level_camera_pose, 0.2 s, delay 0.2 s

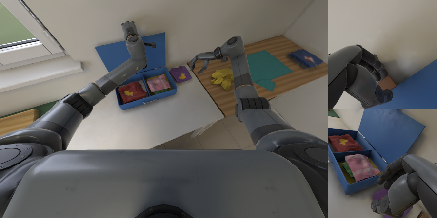R 204 507 538, -25 96 -14, -82 -13 55, 33, tips 17 22 123, 26 71 125, 6 72 125, -15 72 121. L -179 367 659, -25 71 66, 24 70 -67, 28, tips 17 -25 123, 26 -69 125, 6 -69 124, -15 -69 121. Base. Head 0 63. Camera 716, 0 89 45, 100 0 0
R551627384475596486418487555033t500500500i500500500m500500500r500500500 L455592415475571566524570433028t500500500i500500500m500500500r500500500 B500500500 E500500

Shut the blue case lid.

Rt500499500i500501500m500501499 L455594415475571566524570433028
